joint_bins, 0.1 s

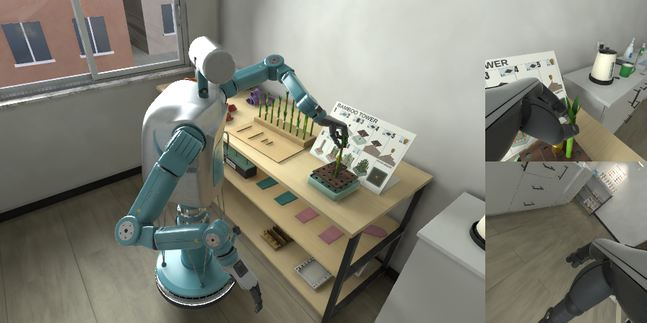R joints -26 34 38 130 28 -77 33, 324 -502 19, -1 -1 -100, 82 -58 0, 96, tips 15 -12 123, 21 106 124, 4 106 125. L joints -59 145 63 102 48 -42 134, 643 85 234, 30 -62 -72, -91 -42 -1, 0, tips 16 -36 124, 16 -58 126, 7 -45 63. Torso joints 258. Base. Camera 372 -1024 879, -10 81 -57, 99 14 2

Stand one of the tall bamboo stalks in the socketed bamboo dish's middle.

130 124 130 128 128 127 124 255 128 128 128 128 128 128 128 128 128 131 127 129 129 131 127 126 0 128 128 128 128 128 128 128 128 128 124 128 128 128
